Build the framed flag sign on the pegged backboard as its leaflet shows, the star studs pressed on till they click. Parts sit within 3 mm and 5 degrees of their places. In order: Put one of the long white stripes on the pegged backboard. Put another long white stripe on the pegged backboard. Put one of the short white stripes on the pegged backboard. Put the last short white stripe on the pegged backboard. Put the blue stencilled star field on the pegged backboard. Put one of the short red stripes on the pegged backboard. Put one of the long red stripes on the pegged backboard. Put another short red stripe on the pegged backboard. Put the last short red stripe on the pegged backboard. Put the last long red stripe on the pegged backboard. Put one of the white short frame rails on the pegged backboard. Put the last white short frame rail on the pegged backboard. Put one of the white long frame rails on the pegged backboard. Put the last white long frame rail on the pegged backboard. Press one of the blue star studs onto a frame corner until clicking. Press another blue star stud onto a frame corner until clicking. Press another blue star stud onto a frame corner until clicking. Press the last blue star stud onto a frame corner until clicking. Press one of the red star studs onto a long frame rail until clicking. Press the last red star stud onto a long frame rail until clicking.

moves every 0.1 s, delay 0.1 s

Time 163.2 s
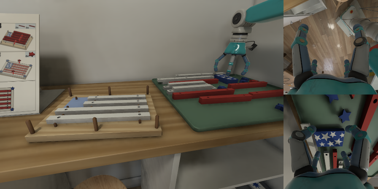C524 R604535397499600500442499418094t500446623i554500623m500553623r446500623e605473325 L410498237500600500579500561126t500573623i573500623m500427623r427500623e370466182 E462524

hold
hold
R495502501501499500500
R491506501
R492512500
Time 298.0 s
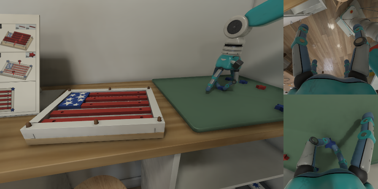C524 R581545368500600500452500587011t500488621i587500616m500512622r415500617e616459313 L410498237500600500579500561126t500573623i573500623m500427623r427500623e370466182 E462524

R498491499500499501500i494500503m500464468r504500502
R494484498501497501500t500525481i494500503m500464467r503500502
R480482494501493500500i495500503r504500502
R465483489500488500500i495500502
R454486487499483500500i496500502r501500500
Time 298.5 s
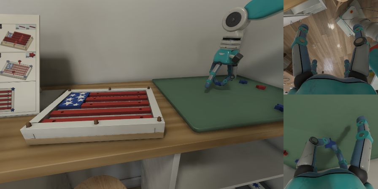C524 R572538366499600500443499582011t500488621i578500621m500512622r423500621e615458314 L410498237500600500579500561126t500573623i573500623m500427623r427500623e370466182 E462524

R450490486499478500500r501500500e488513515
R449492486500475500500r502500500e484515518
R448492485500474500500e481520520
R449492485500474500500
R449492485500473500500
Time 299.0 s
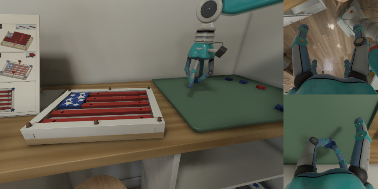C524 R547534359500600500415500552011t500488621i575500622m500512622r425500622e609465321 L410498237500600500579500561126t500573623i573500623m500427623r427500623e370466182 E462524

R448493485500473500500
R448493485500474500500
R449493485500477500500
R452494486500480500500
R458497487500484500500
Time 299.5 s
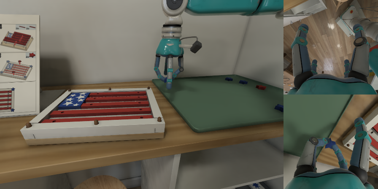C524 R519531352500600500400500507011t500488621i575500622m500512622r425500622e591476332 L410498237500600500579500561126t500573623i573500623m500427623r427500623e370466182 E462524

R466499490500489500500
R479502493500493501500
R490504497
R497503499500499500500
R500501499
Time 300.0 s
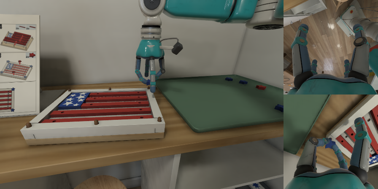C524 R506532349500600500400500491011t500488621i575500622m500512622r425500622e577481337 L410498237500600500579500561126t500573623i573500623m500427623r427500623e370466182 E462524

hold
hold
hold
R501499498500498500500
R501500497500496500500
R501501497500496500500
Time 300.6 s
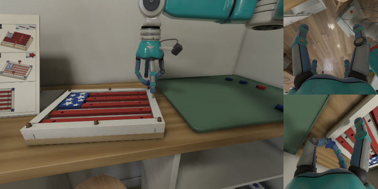C524 R506532348500600499401500489011t500488621i575500622m500512622r425500622e577481337 L410498237500600500579500561126t500573623i573500623m500427623r427500623e370466182 E462524

R501502499500497500500
R501502500500498500500
R500503499
R500503499
R500502499
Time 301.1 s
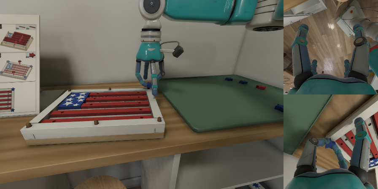C524 R506534348500600499401500485011t500488621i575500622m500512622r425500622e578482337 L410498237500600500579500561126t500573623i573500623m500427623r427500623e370466182 E462524

hold
hold
R501499500
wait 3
R501498499t500520487m500470477
Rt500507496m500488494
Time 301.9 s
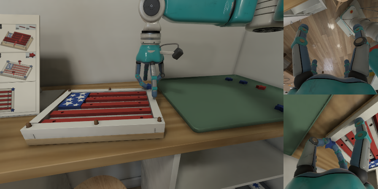C524 R506535348500600499401500485011t500488621i575500622m500512622r425500622e578483337 L410498237500600500579500561126t500573623i573500623m500427623r427500623e370466182 E462524

Rt500499500m500501500
Rt500498500m500502500
Rt500497500m500503500
Rt500497500
Rt500497500i504500498m500504500r496500498
Ri506500497r494500497
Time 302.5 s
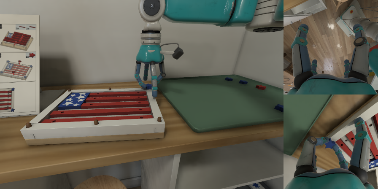C524 R506535348500600499401500485018t500484622i575500622m500516622r425500622e578482337 L410498237500600500579500561126t500573623i573500623m500427623r427500623e370466182 E462524

Rt500498501i512500494r490500495
Rt500498501i513500492m500503500r486500492
R500498499t500498501i511500493r489500494
R500493499i508500493m500502501r489500493
R500488499i508500494r493500495
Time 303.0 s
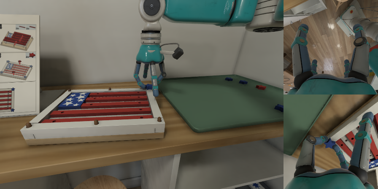C524 R506535348500600499401500485026t500481623i589500615m500520622r411500614e578482337 L410498237500600500579500561126t500573623i573500623m500427623r427500623e370466182 E462524

R501491500t500499500
R501496500i503500497r498500498
Ri502500498r499500499
Rr499500499
R500499499
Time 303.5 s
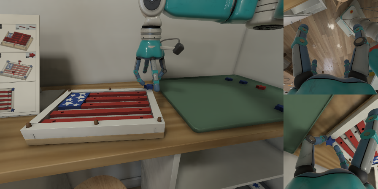C524 R506532348500600499401500485028t500480623i595500609m500521623r406500610e578481337 L410498237500600500579500561126t500573623i573500623m500427623r427500623e370466182 E462524

R500502499501500500500
R499505499
R500506499r498500498
R500504500
hold
hold
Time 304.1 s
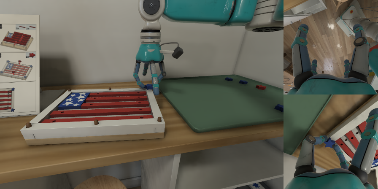C524 R506534348500600500401500485028t500480623i596500609m500521623r405500610e577482337 L410498237500600500579500561126t500573623i573500623m500427623r427500623e370466182 E462524

Rt500503501m500495500
R501499499t500509501m500494500
Rt500504500r498500498
Rt500506500m500494500
Rt500504498m500495498
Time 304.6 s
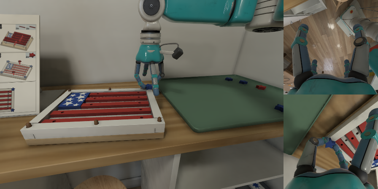C524 R506535348500600500401500485018t500485624i596500609m500516624r406500610e577482337 L410498237500600500579500561126t500573623i573500623m500427623r427500623e370466182 E462524

Rt500513494i497500502m500483491r500500499
Rt500520487i495500504m500473481r502500502
Rt500520487i495500504m500472480r505500504
Ri495500504m500473481r505500504
Ri495500504r505500504
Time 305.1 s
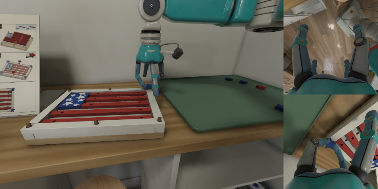C524 R506535348500600500401500485012t500488622i591500613m500513622r410500614e577482337 L410498237500600500579500561126t500573623i573500623m500427623r427500623e370466182 E462524

Rt500520487i494500504m500472480r504500503
Ri494500504r503500502
R500498499501503500500i494500504
R500499499501506500500t500523484i494500503m500468475
R500501499500505500500t500530475i494500503m500461462r501500501
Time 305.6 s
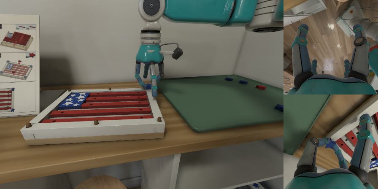C524 R506535348500600501401500488011t500488622i583500618m500513622r415500617e577482337 L410498237500600500579500561126t500573623i573500623m500427623r427500623e370466182 E462524

R500503500t500531474i495500503m500460460r502500501
R500504500i495500502
R500505500i496500502
R500507501r502500501
R500508501r503500502
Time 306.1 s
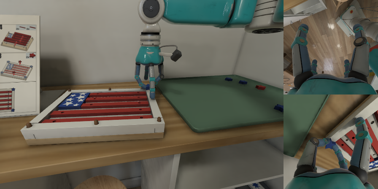C524 R506536348500600501400500491010t500489622i576500622m500512622r417500619e577483337 L410498237500600500579500561126t500573623i573500623m500427623r427500623e370466182 E462524

hold
hold
R500503500
R500499499t500525482m500467473r499500500
R500499499t500509495m500486493
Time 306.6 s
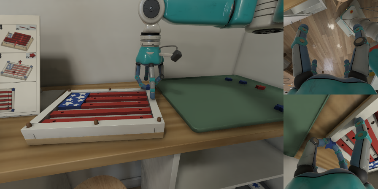C524 R506536348500600501400500491010t500489622i575500622m500512622r420500620e577483337 L410498237500600500579500561126t500573623i573500623m500427623r427500623e370466182 E462524

Rt500499500m500501500
Rt500498500m500502500
Rt500497500m500503500r498500499
hold
Rm500502500
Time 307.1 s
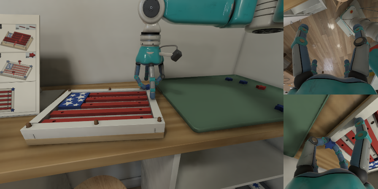C524 R506536348500600501400500491017t500485623i575500622m500515622r419500620e577483336 L410498237500600500579500561126t500573623i573500623m500427623r427500623e370466182 E462524

Rr499500499
R501497499t500498500i510500495m500502500r494500496
R501490499t500497500i514500492
R503482499500501500500i514500492m500502501r489500492
R514482497500502500500t500498501i511500492m500502501
R529487495500504500500t500498501i509500493m500503501r493500494e529485493
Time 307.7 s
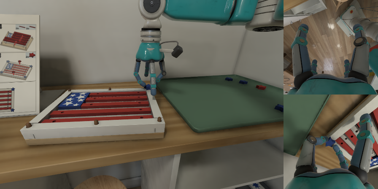C524 R506532347500600501400500492023t500482622i587500616m500518622r412500615e578482337 L410498237500600500579500561126t500573623i573500623m500427623r427500623e370466182 E462524

R542493493500507501500e542481487
R551498491500510500500r497500497
R554501490500511500500t500499500
R554502490500512500500i501500499
R553503490499513500500
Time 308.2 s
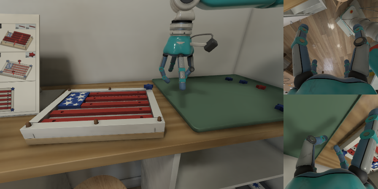C524 R529529344500600501400500506027t500480623i595500609m500520623r408500612e600471328 L410498237500600500579500561126t500573623i573500623m500427623r427500623e370466182 E462524

R553503491499514500500
R554503491500514500500r495500495
R554503491500514500500
R554503491500514500500r497500497
R554503491500514500500r497500497
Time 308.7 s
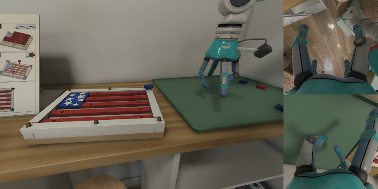C524 R561532338500600500406500534028t500479623i596500609m500521623r407500611e617442304 L410498237500600500579500561126t500573623i573500623m500427623r427500623e370466182 E462524

R554503491500514500500
R554503491500513500500
R554503491500511500500r495500495
R552502491500510500500
R545502492500508499500
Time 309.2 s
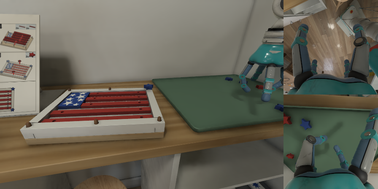C524 R587534333499600500416500554028t500479623i596500609m500521623r408500612e616429291 L410498237500600500579500561126t500573623i573500623m500427623r427500623e370466182 E462524

R536502494500506499500r497500497
R525501496r497500497
R515500498500502500500
R507500498
R502499499
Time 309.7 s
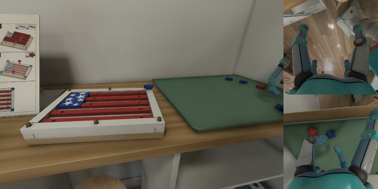C524 R604536330500600500422500563028t500479623i596500609m500521623r407500612e616426285 L410498237500600500579500561126t500573623i573500623m500427623r427500623e370466182 E462524

hold
hold
R499504500
R499509499499501500500
R499514500499502500500
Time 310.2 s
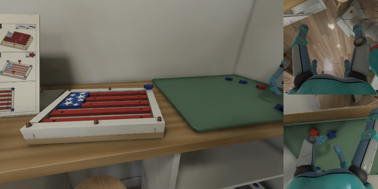C524 R604537330500600500422500563028t500479623i596500609m500521623r407500612e616427287 L410498237500600500579500561126t500573623i573500623m500427623r427500623e370466182 E462524

R500516500
R500515500
R500512499
R500508499
R500505499
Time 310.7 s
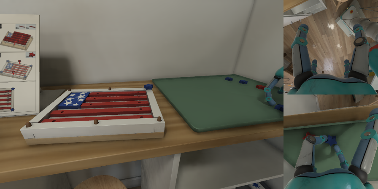C524 R604544330500600499423500564028t500479623i596500609m500521623r407500612e617431292 L410498237500600500579500561126t500573623i573500623m500427623r427500623e370466182 E462524

hold
hold
R501502500500501500500
hold
R500502500500500500500
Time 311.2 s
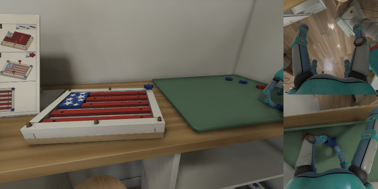C524 R604545330500600499424500565027t500480623i596500609m500520623r407500612e617431292 L410498237500600500579500561126t500573623i573500623m500427623r427500623e370466182 E462524

hold
R500501500
R500499500
R500496500
R501496500501500500500
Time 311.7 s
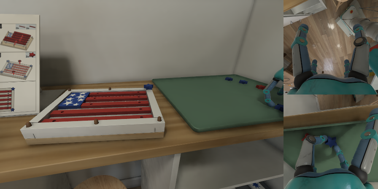C524 R604545330500600499424501565028t500479623i596500609m500520623r407500612e617431292 L410498237500600500579500561126t500573623i573500623m500427623r427500623e370466182 E462524

R501497499
hold
hold
R500499500t500504500m500496500
Rt500505500m500495500
Rt500505500m500495500
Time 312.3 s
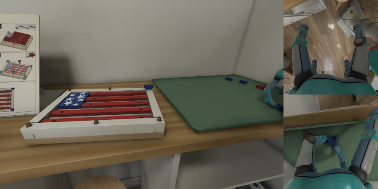C524 R604544330500600500424500565027t500480623i596500609m500520623r407500612e617430292 L410498237500600500579500561126t500573623i573500623m500427623r427500623e370466182 E462524

Rt500505500m500494500
Rt500508496i499500501m500488494r497500498
Rt500502500i501500500m500497500r496500497
Rt500505498i499500501m500493497r497500498
Rt500510495i496500503m500487493r501500501
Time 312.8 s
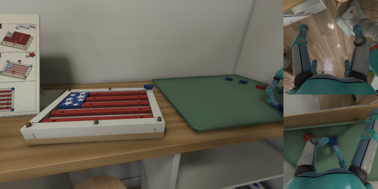C524 R604544330500600500424500565014t500486623i596500609m500514623r406500610e617430292 L410498237500600500579500561126t500573623i573500623m500427623r427500623e370466182 E462524

Rt500514492i494500505m500480488r505500504
Rt500511493i494500505m500483490r505500504
Rt500511494i496500503m500484491r505500504
Ri497500502r505500504
Rt500512494i497500502m500482490r506500504
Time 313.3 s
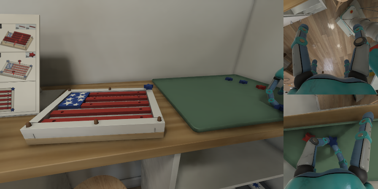C524 R604544330500600500424500565012t500487622i588500615m500513623r409500613e617430292 L410498237500600500579500561126t500573623i573500623m500427623r427500623e370466182 E462524

R500497500
R499491499500499500500i497500502r504500502
R496484499500498500500r505500503
R485482501500495500500t500511494m500483491r506500503
R471484503500492501500
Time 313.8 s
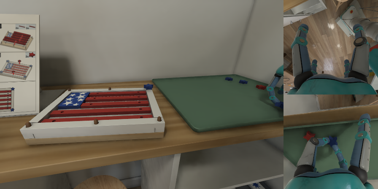C524 R603541330500600500423500564012t500487623i584500618m500513623r416500618e616428289 L410498237500600500579500561126t500573623i573500623m500427623r427500623e370466182 E462524

R459488506500488500500m500484492r504500502
R452491508500485500500t500510495m500485492r504500502
R449493509499482500500
R449494508499480500500t500509495m500486492
R448495506500478500500m500486493
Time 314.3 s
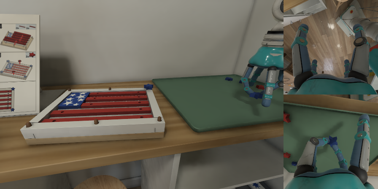C524 R579535334500600499408501540013t500487623i583500619m500513623r423500622e617435297 L410498237500600500579500561126t500573623i573500623m500427623r427500623e370466182 E462524

R448495503500477500500t500508496m500487493
R449495498500477500500r501500500
R449495493500477500500
R450495486500476500500
R452495481499476500500e479541533
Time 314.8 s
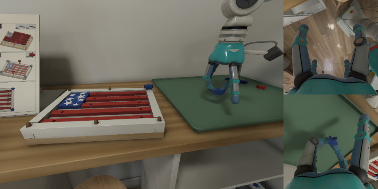C524 R553533334501600500400501501013t500487623i583500619m500513623r425500622e616452311 L410498237500600500579500561126t500573623i573500623m500427623r427500623e370466182 E462524

R455495476499477500500
R456495471500477500500
R459495468500478500500
R460495466499480500500
R462496466499482500500
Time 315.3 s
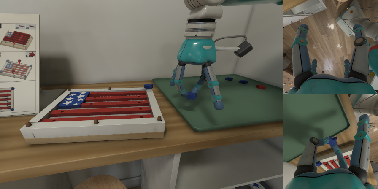C524 R526530319501600500411501455013t500487623i583500619m500513623r425500622e595476331 L410498237500600500579500561126t500573623i573500623m500427623r427500623e370466182 E462524

R464498467499484500500
R469500473500488500500
R474501479500492500500
R484503487499495500500
R492505494
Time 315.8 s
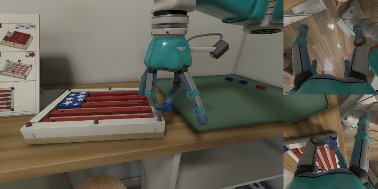C524 R510530306502600500423501436013t500487623i583500619m500513623r425500622e574484337 L410498237500600500579500561126t500573623i573500623m500427623r427500623e370466182 E462524

hold
R500500499
hold
hold
R501499500501500500500
R502500500502500500500
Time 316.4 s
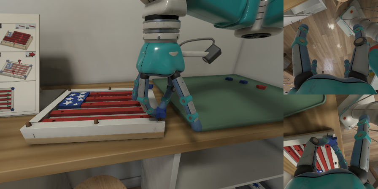C524 R508532305502600499425501434013t500487623i583500619m500513623r425500622e571486337 L410498237500600500579500561126t500573623i573500623m500427623r427500623e370466182 E462524

R502501499t500517490i501500499m500477485r496500499
R501502499t500526480m500465469r496500498
R500503500t500531474m500460460r498500499
R500504500i498500501r501500500
R501504499i496500502m500460460r502500501
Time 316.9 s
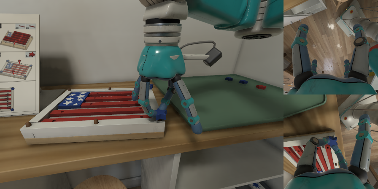C524 R508533305502600501425502434011t500488622i584500618m500513622r422500621e572487337 L410498237500600500579500561126t500573623i573500623m500427623r427500623e370466182 E462524

R501504499t500529476
R501504499i496500502r502500501
R501505499i496500502
R501506498
R501507498
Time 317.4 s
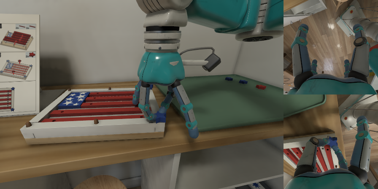C524 R508535305501600501425502434010t500489621i579500620m500513622r424500622e572488337 L410498237500600500579500561126t500573623i573500623m500427623r427500623e370466182 E462524

R502508499i497500501m500460461
hold
R502508499500500499500
hold
hold
R501503499
